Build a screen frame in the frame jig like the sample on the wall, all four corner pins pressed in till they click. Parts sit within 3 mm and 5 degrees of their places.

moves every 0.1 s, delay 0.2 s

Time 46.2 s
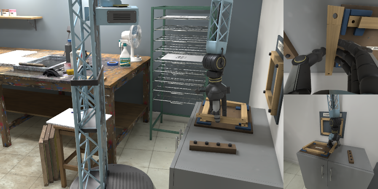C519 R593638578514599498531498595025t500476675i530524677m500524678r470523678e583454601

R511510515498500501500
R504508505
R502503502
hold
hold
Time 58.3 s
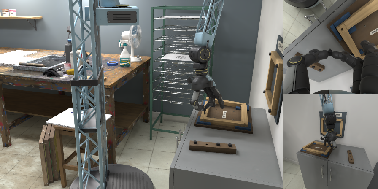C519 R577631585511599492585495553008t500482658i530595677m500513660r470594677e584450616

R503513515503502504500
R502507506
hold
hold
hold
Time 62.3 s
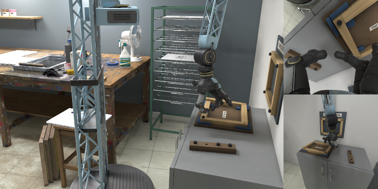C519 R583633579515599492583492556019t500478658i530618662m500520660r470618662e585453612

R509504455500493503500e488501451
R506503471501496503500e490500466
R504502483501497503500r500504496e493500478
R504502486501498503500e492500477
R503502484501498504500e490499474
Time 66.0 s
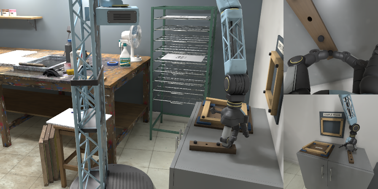C519 R594651528500600500564500577009t500482658i530625657m500514660r470619662e581480584

Rt500503497i500495505m500494496r500501499
Rt500504497i500493506m500493496r500496503
R500499500i500492506r500492506
R500495500t500505497i500492506m500492496r500493505
R500490500i500492506r500496502
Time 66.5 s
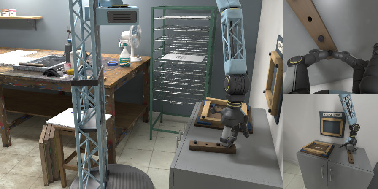C519 R594651528500600500564500577008t500482658i530621660m500514660r470617663e581480584

R500482500i500492505
R500475502i500492505r500502499e499476501
R503467507499499498500i500492505e498464503
R507464513498498496500i500492505r500504497e496457503
R509472516497497495500i500492505
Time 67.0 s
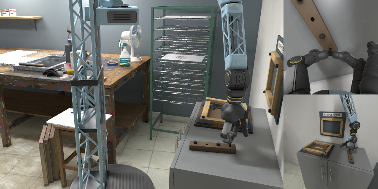C519 R594644528500600500564500577008t500482658i530608670m500513660r470604673e581474585

R509486516497497496500
R508495515497497496500
R510496515497497495500
R509495516497497495500
R509495515497497495500e483483472
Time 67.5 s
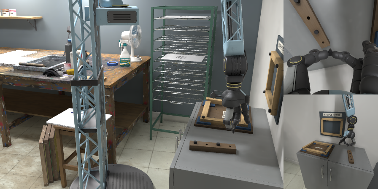C519 R599633535508600495560499580008t500482658i530599675m500513660r470602674e578458584

R508496515498497496500e486487478
R507496514499497497500e496494495
R506498514499497497500e507498516
R508498514498497497500e514501530
R509498513498497497500
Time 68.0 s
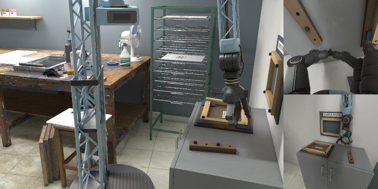C519 R603631543515598492556498583008t500482658i530598676m500513660r470602674e573451575

R508497512498498498500
R507497512498498498500e511502530
R508498512498498497500e510502528
R512498518498496498500e507500522
R520499532499493500500e505498519
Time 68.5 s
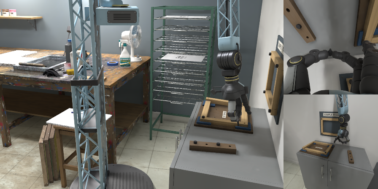C519 R607630549520597489552498585008t500482658i530598676m500513660r470602674e579451590

R525501542500492502500e502496511
R522503536501493504500
R517503526502495506500
R514503518502496506500
R515502516502496505500
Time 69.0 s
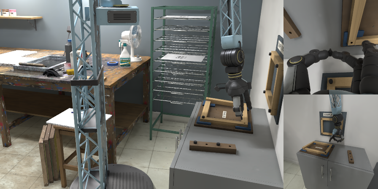C519 R616630565520597491543500590008t500482658i530598676m500513660r470602674e581450596

R516504522503495506500e482518450
R520508529504494509500e486530457
R522512532505494511500e492538469
R517514525505495509500e498536483
R510513515503497505500e500526492
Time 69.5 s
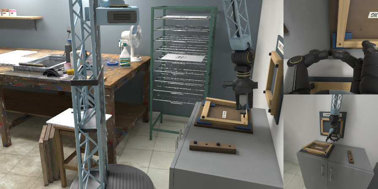C519 R624632576509600495535502594008t500482658i530598676m500513660r470602674e572456571

R503508506e500514496
Re499503498
hold
R500500500
R500502500
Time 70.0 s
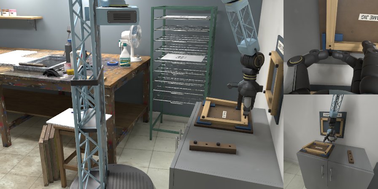C519 R629637583500600500531501595008t500482658i530598676m500513660r470602674e572467566

R499507499
R499511499
R499511499
R500509500
R500508500
